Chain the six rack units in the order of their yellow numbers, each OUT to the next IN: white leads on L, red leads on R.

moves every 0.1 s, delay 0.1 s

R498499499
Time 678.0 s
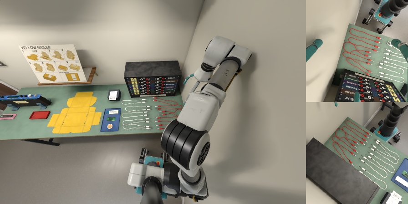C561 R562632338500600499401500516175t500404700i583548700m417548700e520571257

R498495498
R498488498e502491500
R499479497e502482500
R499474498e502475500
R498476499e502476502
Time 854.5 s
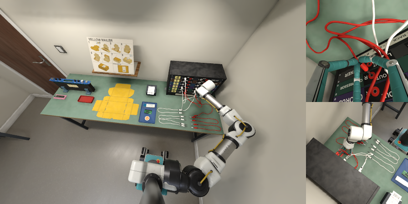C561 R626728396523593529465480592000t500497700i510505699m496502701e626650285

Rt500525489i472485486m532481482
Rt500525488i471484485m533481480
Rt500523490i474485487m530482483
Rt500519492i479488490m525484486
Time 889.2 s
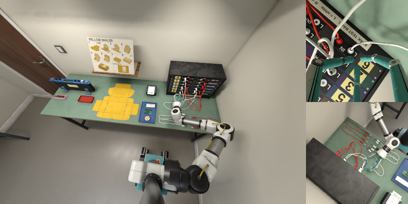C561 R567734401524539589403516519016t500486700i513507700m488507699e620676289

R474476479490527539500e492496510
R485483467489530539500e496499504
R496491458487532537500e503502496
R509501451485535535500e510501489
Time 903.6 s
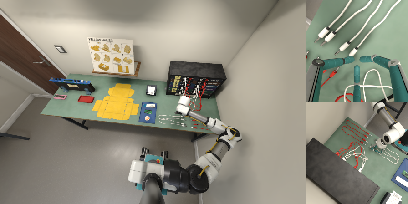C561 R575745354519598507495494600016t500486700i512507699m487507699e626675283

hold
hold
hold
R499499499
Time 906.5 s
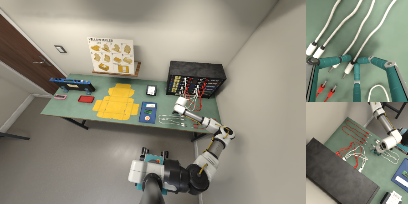C561 R572758355518598501506498600013t500478700i506504699m492504699e622682287

R499502498t500505500m504498500
R499502499500500500500t500506500m504498500
Rt500506500
Rt500506500
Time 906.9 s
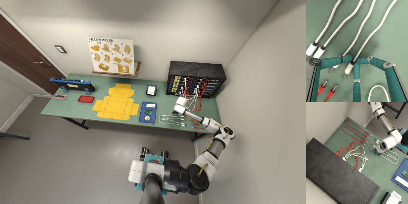C561 R572758354518598501506498600008t500481700i504503700m494503700e622682287

Rt500507500
R500503500t500507499
R500503500t500508499
Rt500508499
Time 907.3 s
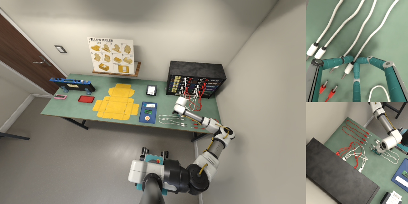C561 R572758354517598500506499600005t500484700i505502700m495502701e622682287

Rt500502499i494498500m506497499
R498500501500498500500
R493494503500493499500
R486484505499487498500t500511497i489495495m514494494
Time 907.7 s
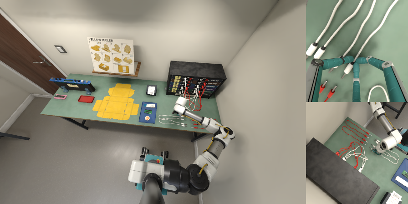C561 R572758354517598501506498600004t500484700i504501700m495501701e622682287

R476472510498479497500t500521493i478489488m526488487
R465462517497472496500t500522492i475487486m527486485e479479530
R454457527495464494500t500513495i485492492m518490491
R450456539494458493500t500508498i490496496m512493494
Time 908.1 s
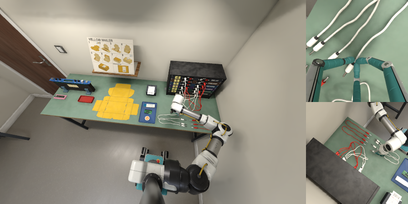C561 R566751357519598502487500599000t500488699i503501700m496502701e617679292

R451456553492454492500
R461457565492452492500
R479459573491452491500m513493494
R502464573491452491500
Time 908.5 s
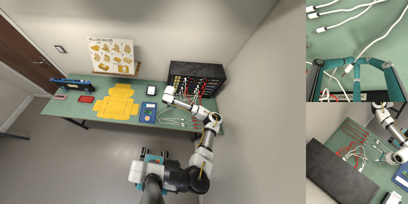C561 R552738372525597505443511581002t500488700i503502700m495502701e602669307

R527472565490453490500t500509497i489494495m514492493e472472517
R544481550490456491500t500510497i487493494m516491493e491478505
R553491532491461491500t500511496i486492493m517490492e507486497
R552497517493468493500t500512496i485491493m519489491e517493492
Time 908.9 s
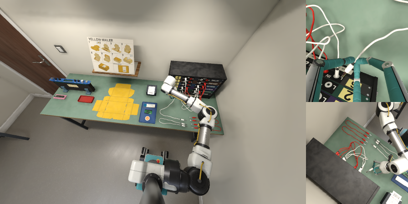C561 R560728395532594509411527536001t500488699i503502700m495503701e592660314

R544502507495475494500t500513495i483491492m520489490e519498491
R531502503496483496500t500508497i490495495m513493494
R517501501498490497500
Rt500509497i489494495m514492494
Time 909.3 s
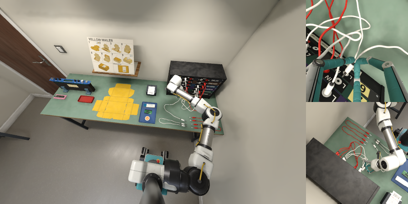C561 R572729398534593512406533511001t500488699i503502700m496503701e596658311

Rt500510497i488493495m515491493
Rt500511497i486492494m517490492
Rt500512496i485491493m518489491
hold
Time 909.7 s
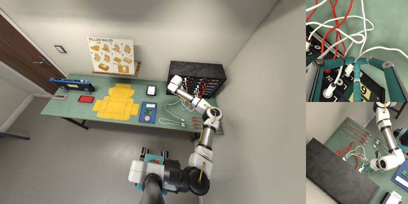C561 R574729399535593512406534507001t500488699i503502700m495503701e597658311

R500498499503498500500
R500498499505496500500
R501498499508494500500
R501499500508494500500
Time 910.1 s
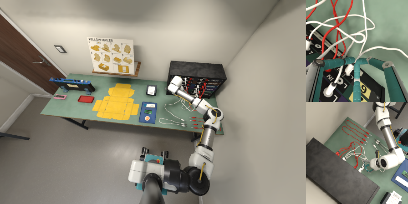C561 R575729399535592516406534506001t500488699i503502700m496503701e599659310

R501499503506495500500
R501499506
R500498509
R500499510
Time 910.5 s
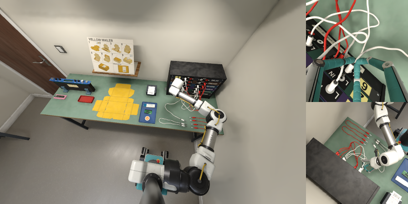C561 R575729401534591523406534504001t500488699i503502700m496503701e603659308

hold
R499498504t500513495i483490492m520488490
Rt500516494i480489490m523487488
Rt500518493i477487488m526485486
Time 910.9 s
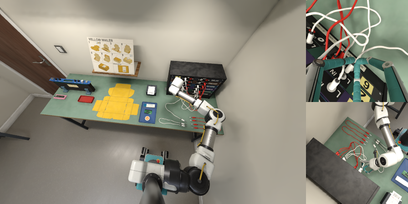C561 R575729403534591523406534504001t500488699i503502700m496503701e601660309

Rt500520492i474485486m529483484
Rt500523491i472484484m531482482
R499498501t500525490i469482482m534480480
R499498506500501499500t500524490i470483483m533481481
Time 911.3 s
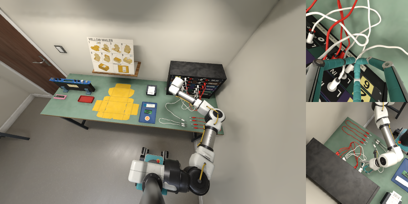C561 R575729403534591524406534504000t500489699i503502699m496503701e601659309

R499498509502500499500t500518493i477486488m526484486
R499499508508499499500t500513496i483490492m519488491
R500499504515496499500t500508498i489494496m513492494
R501500499523493498500i489494495m514491493
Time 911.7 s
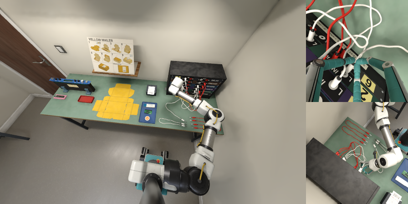C561 R576729405534591525406534505000t500489699i503502699m496503701e600660309

R500501495529491498500t500510497i487493494m516490493e543516467
R499502494532490498500t500511496i486492493m517490492
R499503494533489498500t500512496i484491493m519489491
R499504495533489498500t500509497i488493495m515491493
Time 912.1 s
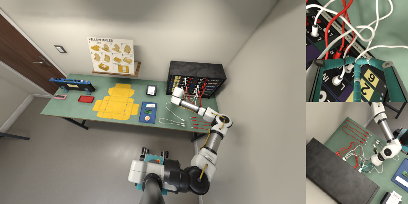C561 R576729407533577555407535507001t500488699i503502699m496503701e612664301

R499505496533489498500t500507498i490494496m512492494
R499505496534489497500t500508497i489494495m514491493
R500506497534489497500t500510497i487493495m515490493
R500506498534489497500m516490493e514536468
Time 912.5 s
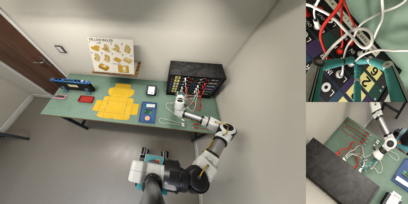C561 R576729407528556578406534509001t500488699i503502699m496503701e621674290

R500506498532489497500t500508498i490495497m512492495e509533473
R500506499529490496500e505529479
R500505501523492497500i490494496e501524486
R499503504515494498500t500507498e499515493
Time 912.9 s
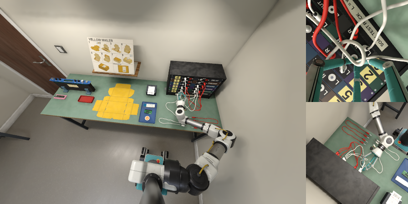C561 R575729407519521596407534511001t500488699i503502700m495502701e624685281

R499501508
R500499511
R501498514
R501497517501500500500t500508498i489493496m514493494
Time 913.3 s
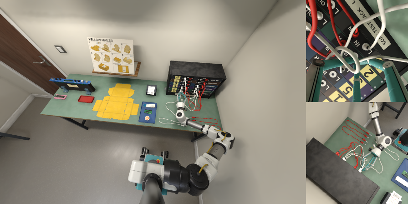C560 R575729408516512598407534511001t500488699i503502699m496502701e624689280

R501497517t500510497i488493495m515492493
R501497515t500508498i490494496m513493494
R501497514t500509498i488493495m514493494
Rt500510497i487492494m515492493
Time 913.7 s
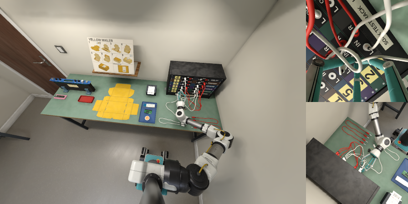C560 R575729412516512598407534511001t500488699i505503700m497502700e623689281

Rt500511497i484491493m516491493
Rt500512496i482490492m517491493
Rt500513496i480489492m518490492
Rt500514496i479488491m519489492
Rt500515495i478488490m520489491
R501499503t500512497i484491493m514492494
R500499496t500504499i496498497m502499498
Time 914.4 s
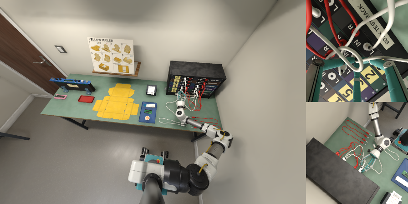C560 R576729412516512598407534511002t500488698i506503700m497501699e623689282

R497497489497501500500t500499501i505503499m492505500
R493494483493503500500t500498501i506504500m491506500
R486487479486505501500t500498501i507504501e505484502
R481482477481508503500i505503500e501479510
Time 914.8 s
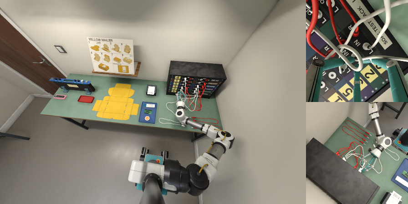C561 R575728408517516597407534511012t500487700i510506699m490506699e624688279

R476477479480512507500i502501500m499500500e493481519
R471476479483516512500i500499500e485487526
R467475474486522518500i499499500
R465475468487527522500
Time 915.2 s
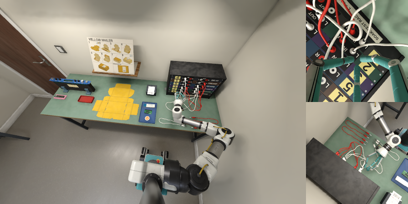C561 R570724402526534591406530515016t500486700i513508699m488507699e622683284

R467480457488532526500
R472486449490536527500
R481496444492539528500e467521520
R491504444493540528500e480508514
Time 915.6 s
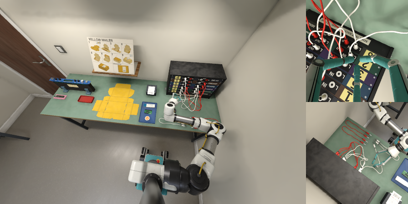C561 R560719387542556572412506547015t500486700i512507699m488507699e612685295

R503511448494541528500e497483509
R512517451495542527500e511470503
R519522455495542527500e520471494
R523527459495543526500e525475487
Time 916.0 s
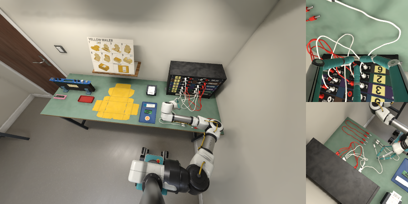C561 R561723371548572551437488576015t500486700i512507699m488507699e609684299

R524531463495543526500e528476482
R525533467494543525500e530473479
R524534471494543525500e530471477
R523533474493542524500e528477475
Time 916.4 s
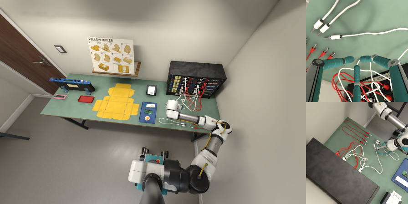C561 R569735356541588522488481597015t500486700i512507699m488507699e616675294

R520531478492538521500e524488475
R518527482492533518500
R513522486493526514500
R510517489494521511500
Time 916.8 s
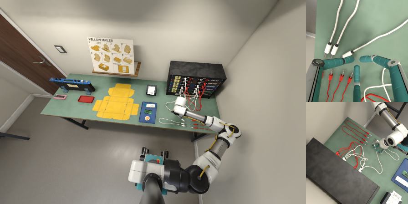C561 R574746348525597501532491594015t500486700i512507699m488507699e624670287

R506510493497513507500
R503505496498507504500
hold
hold
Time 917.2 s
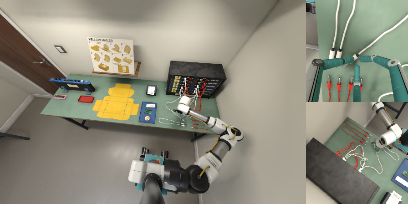C561 R576750346516598494546498589015t500486700i512507699m488507699e626672283

hold
Rt500492500i495497500m504498500
hold
Ri496498500m504498500
hold
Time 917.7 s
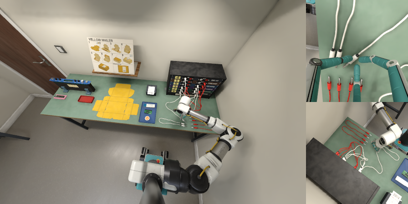C561 R576750346516598493546498589015t500482700i510506699m490506699e626672283

hold
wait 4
R501500500500504500500
R502501502500509500500
R502506504500514500500
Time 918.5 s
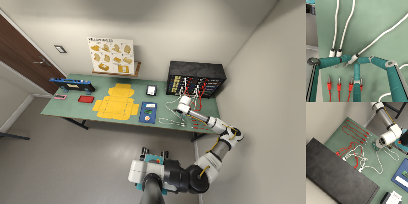C561 R576750346516598493548498588014t500478700i508504699m493504699e626672283

R500510506500517500500
R498515506500517500500
R497518505500515500500
R497518503500512499500
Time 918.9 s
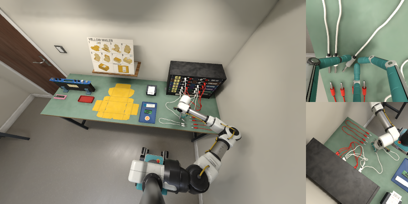C561 R576754348514598490562499578014t500478700i508504699m493504699e625674284

R498515501501509499500
R498509500
hold
R499502499
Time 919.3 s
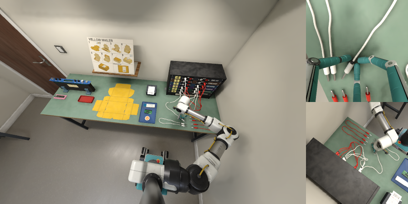C561 R576758348514598489569498572013t500478700i507504699m493504699e624677285

Ri501500501
Rt500499499
hold
Rt500505500i496498500m504498500
Rt500503501
R499501497t500503501m504497500
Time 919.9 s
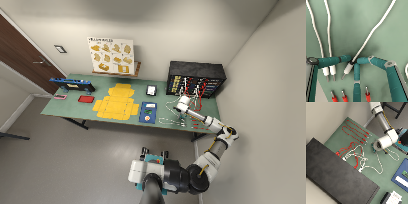C561 R576758349514598490570498572013t500477699i506503699m493504699e624677285

R499502498t500505500i497498500m504498500
Rt500505500
Rt500506500
Rt500506500
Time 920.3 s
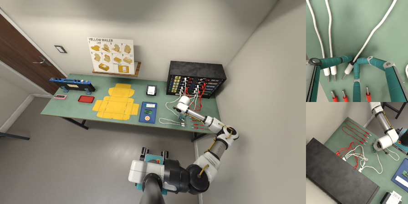C561 R576758349514599490570498572008t500480700i505503700m494502701e624677285

Rt500506500
Rt500507500
Rt500507499i496497499m505498498
Rt500508499i495497500m507497499
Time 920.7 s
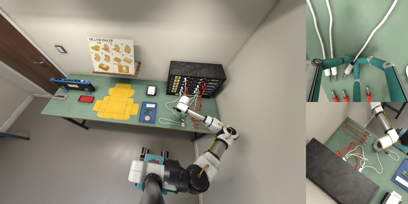C561 R576758348514599489570498572005t500485700i505503700m495502701e624677286

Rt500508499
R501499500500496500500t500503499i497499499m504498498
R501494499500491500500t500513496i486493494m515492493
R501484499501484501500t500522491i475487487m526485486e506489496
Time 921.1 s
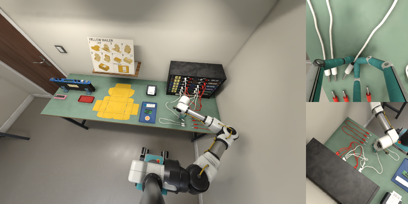C561 R576758349514599490569498572003t500486701i504501701m496502702e624677286

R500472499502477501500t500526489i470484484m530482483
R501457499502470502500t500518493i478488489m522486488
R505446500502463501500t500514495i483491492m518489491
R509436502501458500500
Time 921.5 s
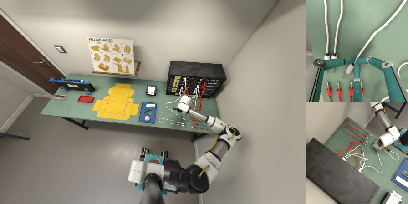C561 R576751348514599494552498585000t500488700i503501700m497503701e626673284

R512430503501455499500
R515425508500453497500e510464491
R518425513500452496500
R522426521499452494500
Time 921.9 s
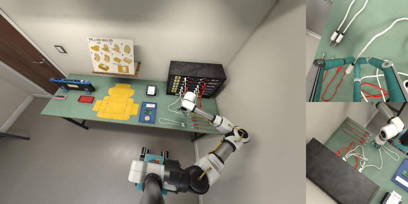C561 R580730350515599502507496600001t500488700i504501700m497503701e630663280

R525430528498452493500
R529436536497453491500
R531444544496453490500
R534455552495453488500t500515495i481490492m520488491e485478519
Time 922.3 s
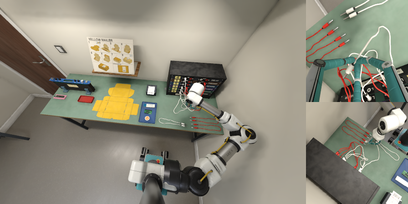C561 R588708359518598510456499590001t500488700i504501700m497503701e630653280

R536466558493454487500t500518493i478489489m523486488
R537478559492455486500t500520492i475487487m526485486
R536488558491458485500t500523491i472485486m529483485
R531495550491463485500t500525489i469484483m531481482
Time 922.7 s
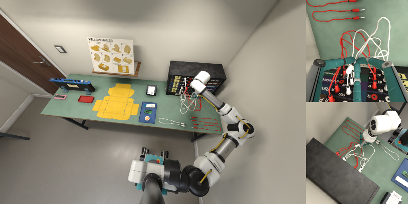C561 R598697374523596514422510562000t500488700i503501700m497503701e624647288

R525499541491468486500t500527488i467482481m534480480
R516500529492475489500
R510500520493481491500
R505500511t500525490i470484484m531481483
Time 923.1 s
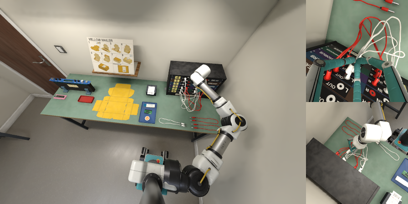C561 R609695390531594514407527526000t500488700i503501700m497503701e616645295

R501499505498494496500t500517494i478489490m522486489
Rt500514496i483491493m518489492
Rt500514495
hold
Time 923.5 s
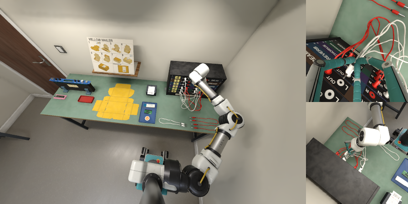C561 R611695394536592514407534512000t500488700i503501700m497503701e614645298

hold
hold
R500499501503499500500
R501499504506498500500
R501499506506498499500
